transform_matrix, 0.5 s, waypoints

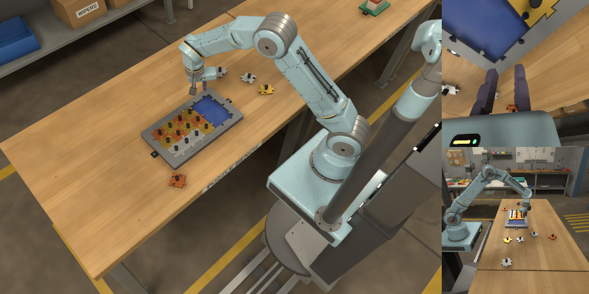R 601 179 84, 0 0 -100, 54 84 0, 26. Base. Camera -117 735 1060, 39 -38 -84, -68 -73 1
matrix: -0.842 0.540 0.000 0.601 0.540 0.842 -0.004 0.179 -0.002 -0.004 -1.000 0.084; gripper: 0.026
base: 0.000 0.000 0.000

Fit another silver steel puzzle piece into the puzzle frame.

matrix: -0.831 0.556 -0.003 0.664 0.556 0.831 -0.002 0.007 0.001 -0.004 -1.000 0.068
